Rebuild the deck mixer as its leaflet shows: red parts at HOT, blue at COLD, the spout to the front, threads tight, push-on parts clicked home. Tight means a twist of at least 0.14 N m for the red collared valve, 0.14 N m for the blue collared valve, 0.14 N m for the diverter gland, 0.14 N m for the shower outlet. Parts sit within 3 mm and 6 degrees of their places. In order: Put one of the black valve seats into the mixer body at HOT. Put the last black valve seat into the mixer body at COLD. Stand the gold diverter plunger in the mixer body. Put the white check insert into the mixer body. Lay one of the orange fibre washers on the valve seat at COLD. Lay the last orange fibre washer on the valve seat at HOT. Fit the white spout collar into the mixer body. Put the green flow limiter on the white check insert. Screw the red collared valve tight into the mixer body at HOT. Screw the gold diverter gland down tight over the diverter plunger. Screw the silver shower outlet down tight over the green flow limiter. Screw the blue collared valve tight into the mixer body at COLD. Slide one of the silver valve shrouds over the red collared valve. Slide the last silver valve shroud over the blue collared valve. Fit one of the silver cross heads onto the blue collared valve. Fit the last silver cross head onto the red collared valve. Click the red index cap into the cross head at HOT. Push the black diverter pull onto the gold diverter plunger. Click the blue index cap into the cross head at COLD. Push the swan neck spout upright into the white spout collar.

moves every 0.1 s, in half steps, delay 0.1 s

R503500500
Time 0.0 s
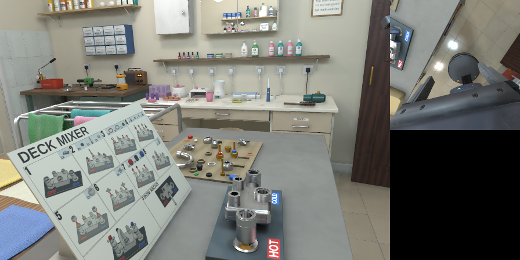C516 R620528419499600499586501551110e668458350

B502498502
B506493508
B511486516
B517479524
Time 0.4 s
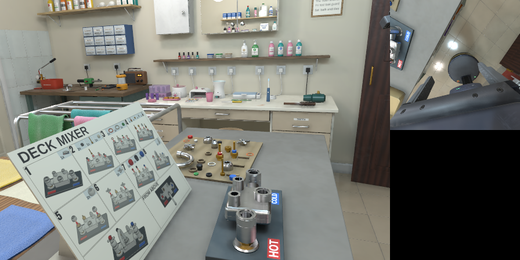C516 R619528421500600500584501554110e669458354

B523473531
R500500503 B528467538
B533462544
B537458549
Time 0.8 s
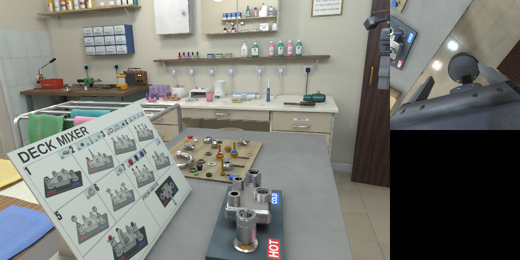C516 R613528431500600499577501564110e671458369

B540455554
B543452557
B545450559
B546448561
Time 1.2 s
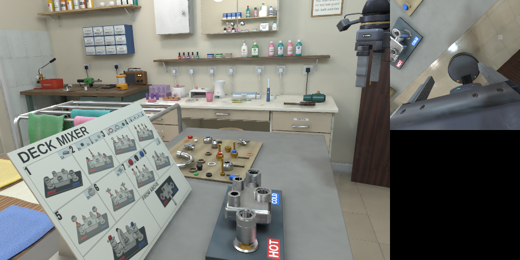C516 R604528442500600499566501575110e671458392

B546449561
B545450560
B543452558
B542453556
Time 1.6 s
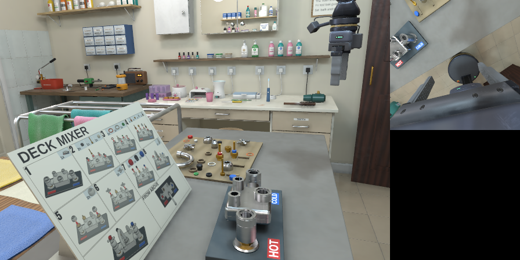C516 R591528454500600499551501586110e666458417

B538457550
B534461546
B530465541
B525470534
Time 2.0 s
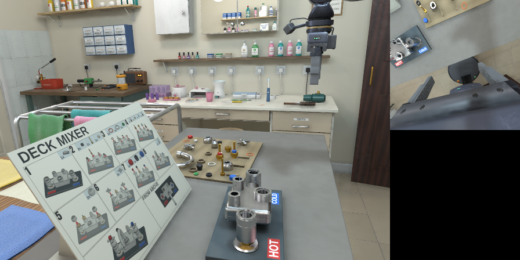C516 R580528461500600499538501592110e659458435

B520477526
B514484519
B508490512
hold
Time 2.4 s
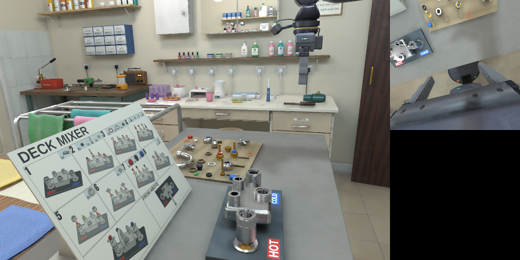C516 R574528464500600499532501595110e655458443

hold
hold
hold
hold
R492508512501496504500
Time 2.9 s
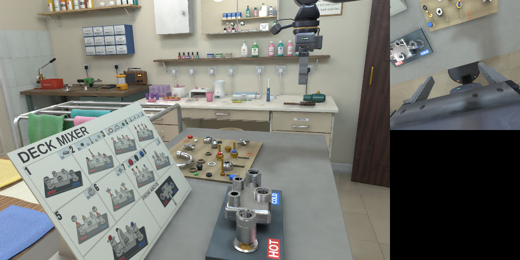C516 R574528464500600499532501595110e655458443

R479518527502490508500
R461534545505482513500
R446548563506474519500
R436556573505470523500
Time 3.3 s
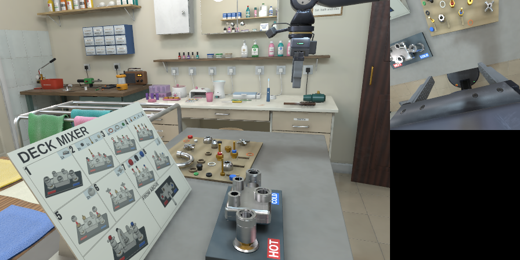C516 R566535473490600501520501598110e650459446

R432558576503470526500
R430558576502468526500
R432556576502468526500
R439552570501472524500
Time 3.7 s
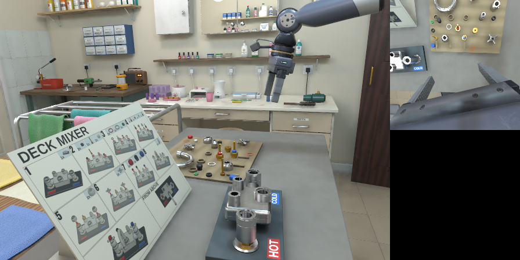C516 R551548490472596498496501600110e639464455

R449544558500476520500
R462532543499484515500
R477520527500492510500
R490508510501496506500
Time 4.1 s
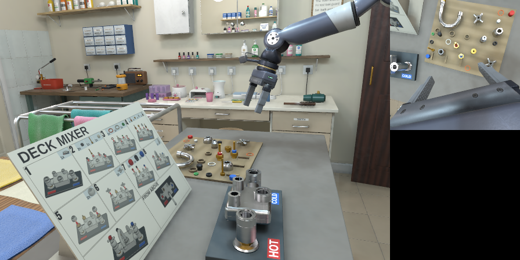C516 R542556499463593493484501599110e632470463

hold
hold
hold
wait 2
R504496499
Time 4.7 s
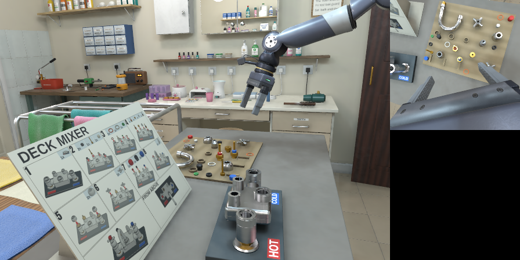C516 R541556500461592493483500598110e631470463

hold
hold
hold
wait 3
R492512502500510500500
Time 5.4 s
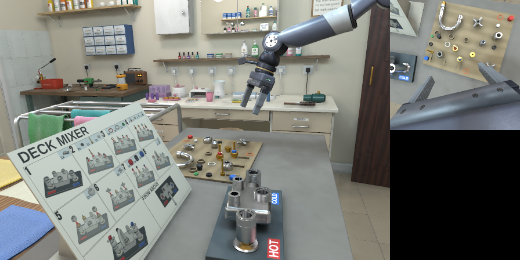C516 R542556499461592493483500598110e632470463

R480526502500524500500
R466542503498538500500
R460550503498546500500
R468544503500538500500
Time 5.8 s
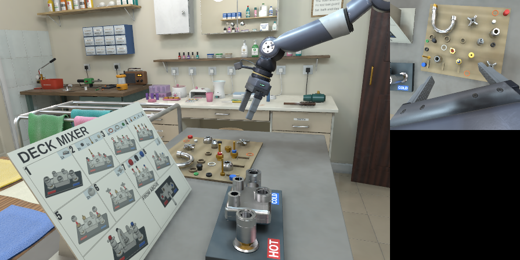C516 R536563500461592501504501600110e625474464

R480526500500522502500
R492512500500510502500
hold
hold
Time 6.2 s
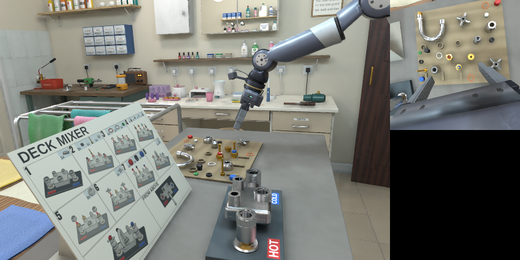C516 R532569500462592507519501598110e622476463

hold
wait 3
R504500501495494478500
R507502503494488460500
R503502503496492470500
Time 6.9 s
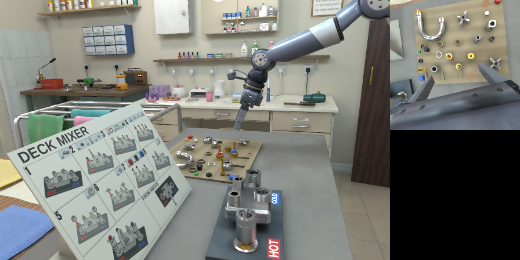C516 R532569500471596504516501599110e618480465

hold
R504498501500500498500
R504498499
hold
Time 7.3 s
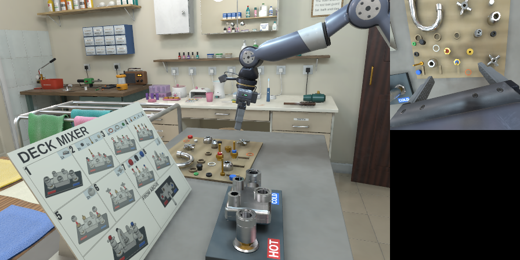C516 R533569501480598502514501599110e616482466

hold
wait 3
R497504517500504502460
R491510537500510502460
R483520563501520504460
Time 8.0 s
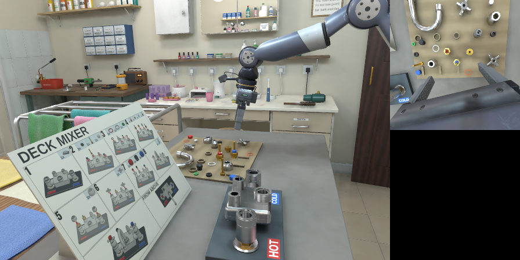C516 R532570503480598503516501599104e615484468

R474526587502526508460
R471534602502530510460
R468538607504532509460
R467540605504534509460
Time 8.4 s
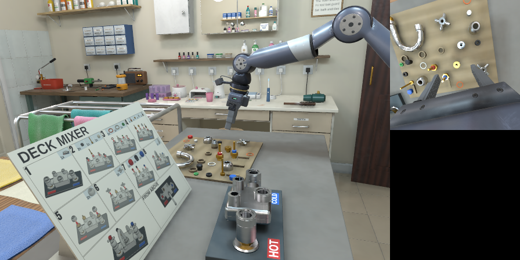C516 R526577522476597508535501594068e608497478

R471542602506532507468
R477544585506526507500
R481544565503520505500
R490538537503512503500
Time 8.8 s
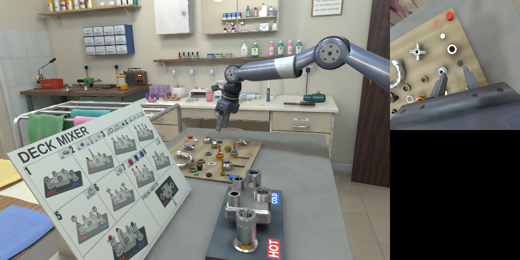C516 R519587544474595516556501583031e603517487

R499532513
R500516500
hold
hold
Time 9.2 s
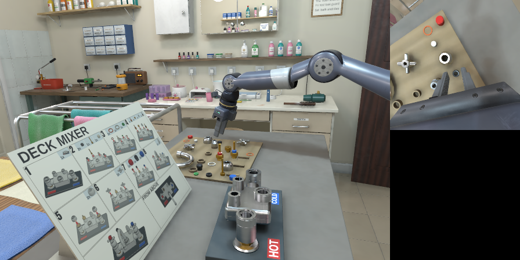C516 R518592546474595518557501582031e602520488

hold
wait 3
R502510498498500498500
R502522498497500497500
R502526500
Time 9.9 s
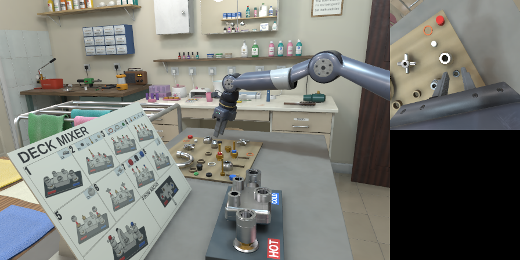C516 R518594546475595517557501582031e601523488

R502520500
R502516500
R502512500
hold
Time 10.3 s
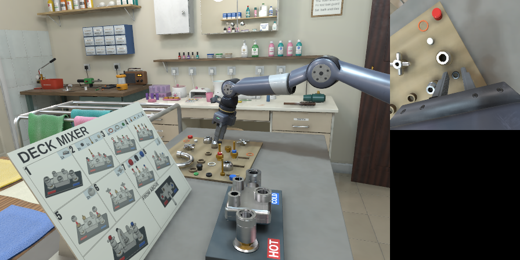C516 R518598546475596516557501582031e601525489

hold
hold
R502498498500500500469
hold
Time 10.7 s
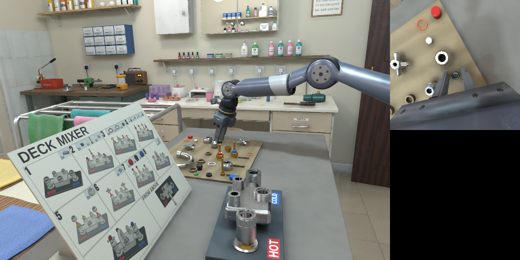C516 R518599546475596517557501582027e601525489

R502498500
hold
hold
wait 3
R502474498
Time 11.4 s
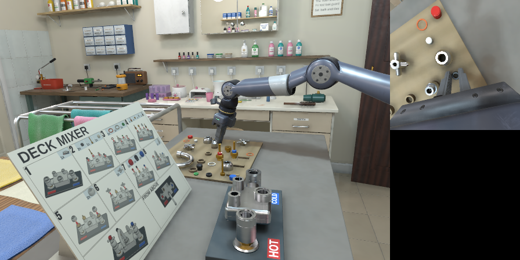C516 R518599546475596516557501582018e601525489

R502450491
R501430459
R502426422
R502430393500498500500
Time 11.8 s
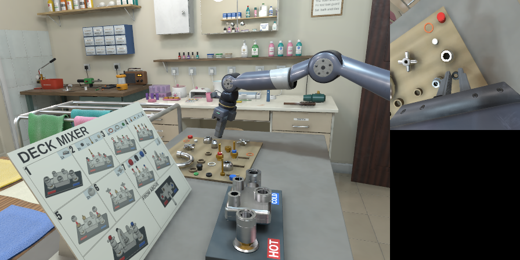C516 R518588540475595517557501582018e603511483

R503444381
R502454375
R501460373498498498500
R503466372
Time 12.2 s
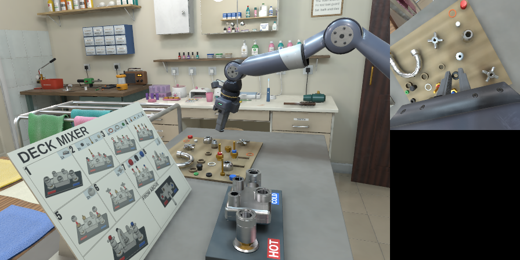C516 R518576513475595516557501582018e607493468

R503468371500498500500
R503470369500498500500
R501474369
R501478369498498500500
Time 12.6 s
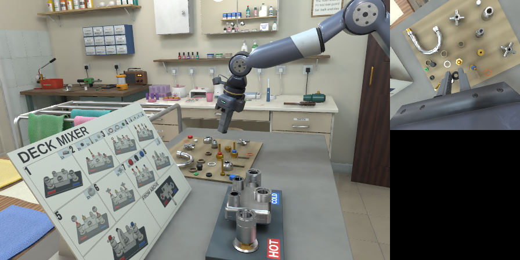C516 R519570485475595516556500583018e610483454

R503480369
R503480369500498500500
R503482371500498498500
R503484371
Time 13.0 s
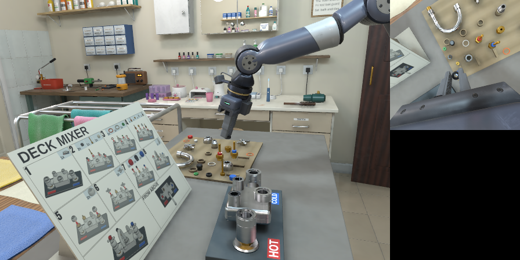C516 R519566456475596516554500584018e612479441

R502486367498498500500
R502490367
R502492367500498500500
R503496371500498500500
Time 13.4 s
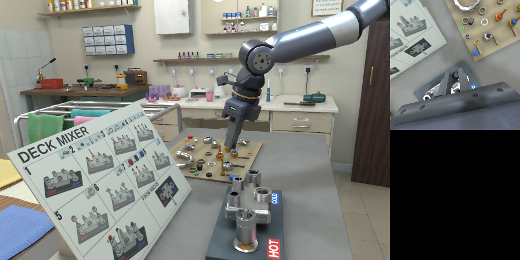C516 R519564427475596515554500584018e612480428

R503502369
R503508369498498500500
R501514373498496500500
R502528385
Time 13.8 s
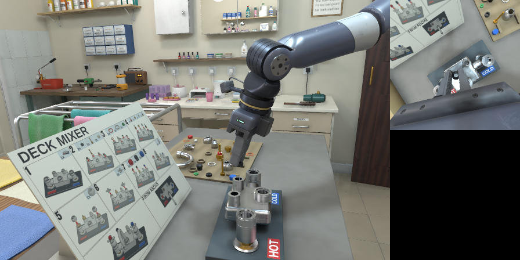C516 R519565398475596515552500585018e610486414

R502540403
R502542442
R501538477
R502522498
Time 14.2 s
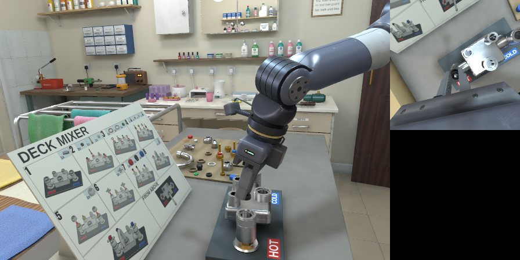C516 R519573380475596515552500586018e607493407

hold
hold
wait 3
R503498503
hold
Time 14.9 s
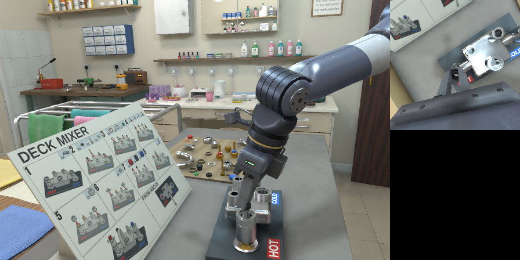C516 R519575380475596514552501586018e607493407

hold
hold
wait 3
R502510502
R502522502
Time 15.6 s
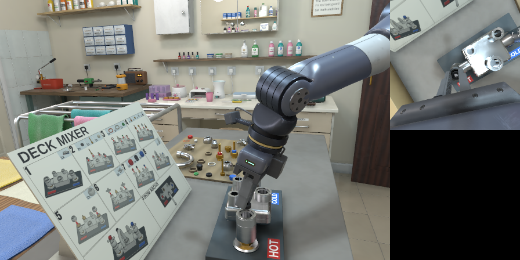C516 R519576380475596514552501586018e606494407

R502522502
R502512502
R502506502
hold
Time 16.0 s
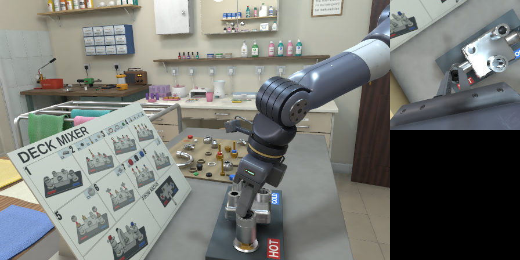C516 R519580380475596514552501586018e606495406

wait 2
R501500504
R500500502
R500500500
R502500498
hold
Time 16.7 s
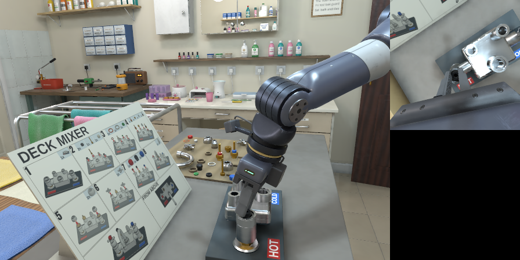C516 R519580380475596514552501586018e606495406

R504500499500500500500
R506500501
hold
R505498503
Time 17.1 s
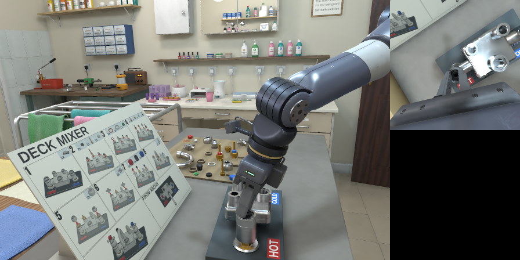C516 R519580380475596515552500586018e606495406

R503498505
hold
R501498504
hold
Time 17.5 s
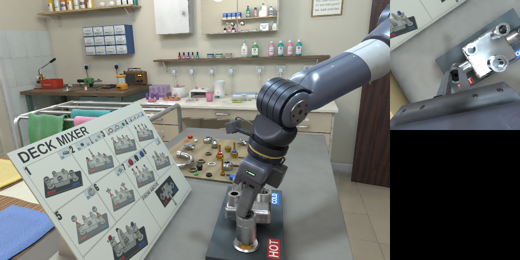C516 R519580380475596514552501586018e606495406

hold
R502498502
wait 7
R500498502
hold
hold
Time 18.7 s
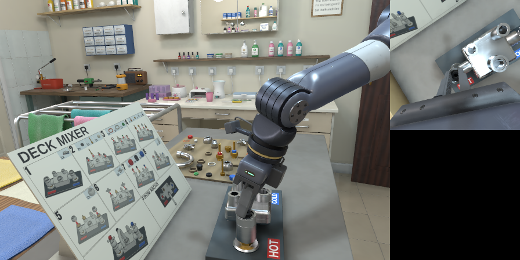C516 R519580380475596514552500586018e606495406

R500498502500500500510
R500498502500500500509
hold
hold
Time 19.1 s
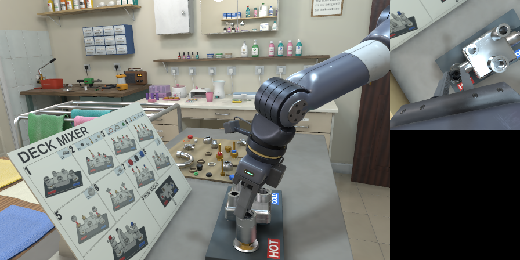C516 R519580380475596514552500586027e605495406

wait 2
R502482508500500500504
R500466518500498500500
R495462552497494497500
R488472586496490493500
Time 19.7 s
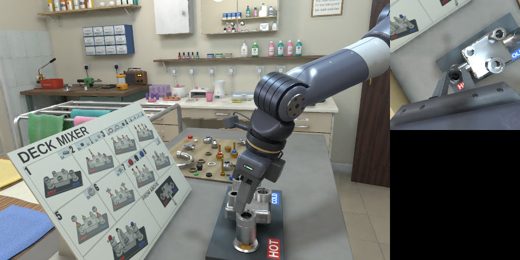C516 R518576383476596514550500586031e606492410

R485484610494486491500
R484494618494486491500
R483502622496486491500
R483508622496484491500
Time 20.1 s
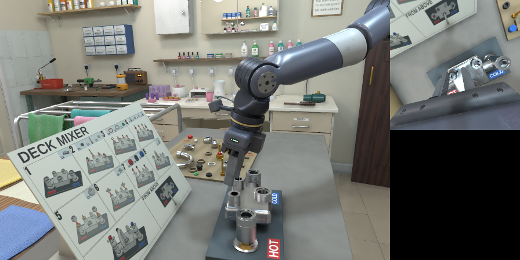C516 R515573407481598508542501591031e604490423

R483512620496486491500
R483516622497486488500
R485520620497486488500
R483524622496486491500
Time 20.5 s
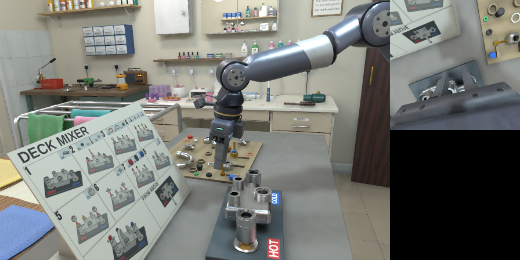C516 R510576433488599503531500595031e598496437

R485528620498486490500
R486534616498486490500
R488540597498488492500
R491544573499490494500
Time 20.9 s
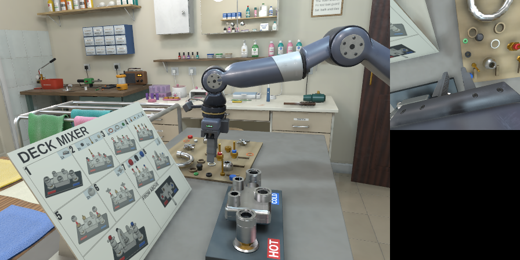C516 R506583459495600500521501598031e591510450

R496542540
R499536515
R502520502
hold
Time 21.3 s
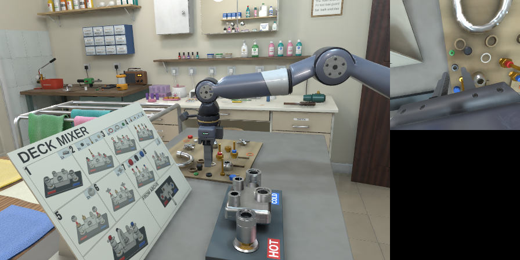C516 R505592466498600499517501598031e589517453

hold
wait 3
R502498500
hold
R502498500
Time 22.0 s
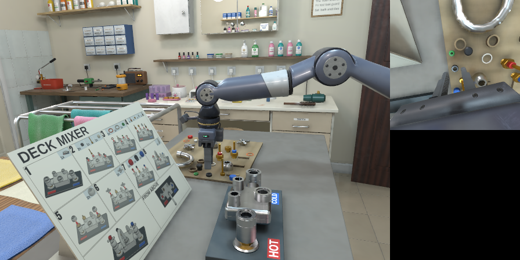C516 R505592466497600500518501598031e589517453

hold
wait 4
R502510502500500498500
R502522502499500496500
R504526501499500496500
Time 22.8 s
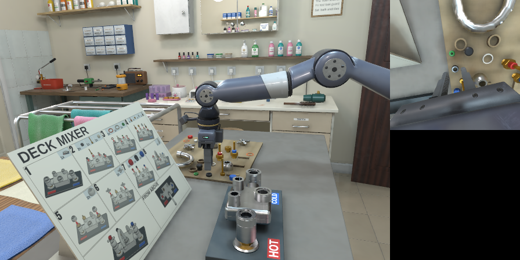C516 R505595466499600499518501598031e588520453

R504522499
R502516500
R502512500
R502506502
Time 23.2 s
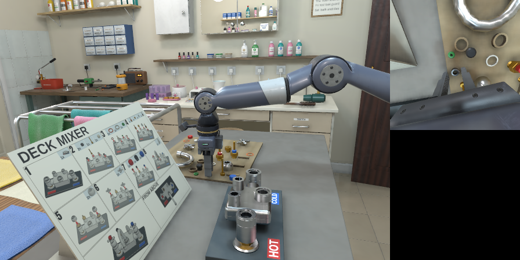C516 R505599466500600499518501598031e587522453

hold
hold
hold
R502498500500500500468
hold
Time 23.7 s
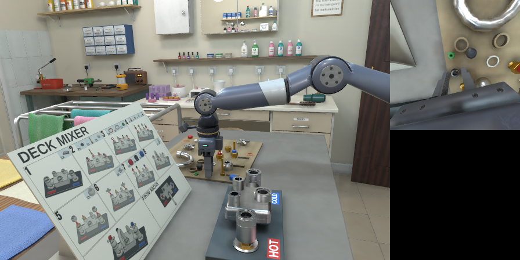C516 R505600466500600499518501598027e587522453

hold
hold
hold
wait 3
R502476502
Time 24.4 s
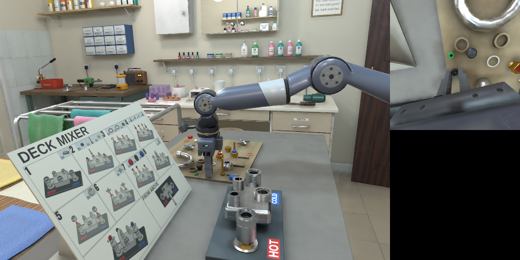C516 R505599466500600499518501598018e587522453

R507450496
R523426473500498500500
R541416444500496500500
R557420422500494500500
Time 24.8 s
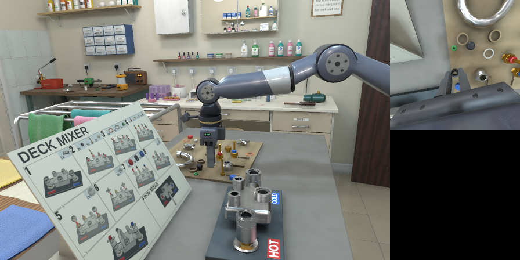C516 R509586460499600499516501599018e592508449

R571434409500492498500
R575448400500492498500
R575458400500494500500
R571472409500496500500
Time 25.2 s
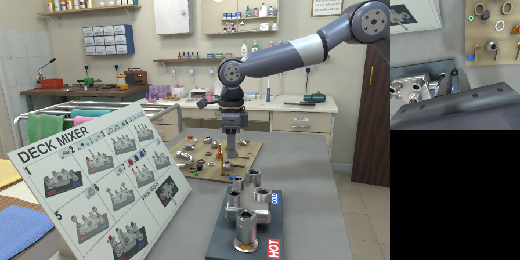C516 R525574439499600500511500599018e605487439

R558488426500496498500
R537508453
R518522478
R507518494498500500500
